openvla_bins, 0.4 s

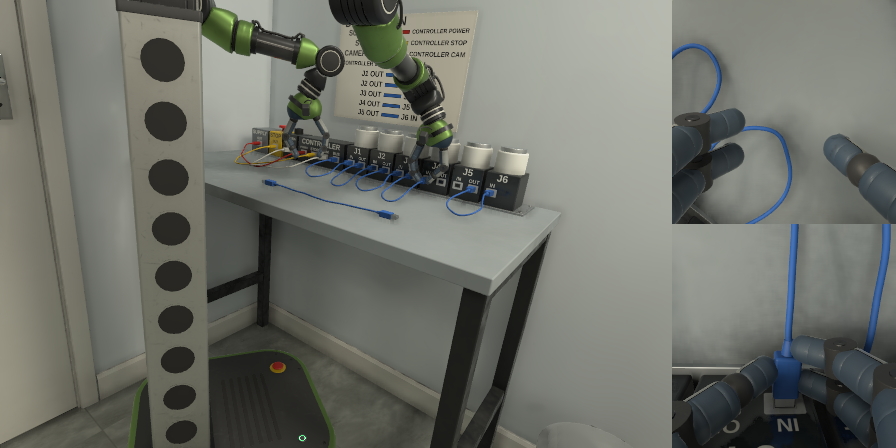R 234 -123 1045, -14 91 40, -86 -31 40, 8, tips 0 -12 144, 12 13 146, -12 14 147. L -76 -195 1064, 5 94 33, -100 6 -1, 46, tips 0 32 145, 12 -31 146, -12 -31 146. Base. Camera 1062, 8 -94 -32

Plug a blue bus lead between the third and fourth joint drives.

131 126 132 128 128 128 0 128 128 128 128 128 128 128 128 128 127 128 127 128 128 128 95 128 128 128 128 128 128 128 128 128 128 128 128
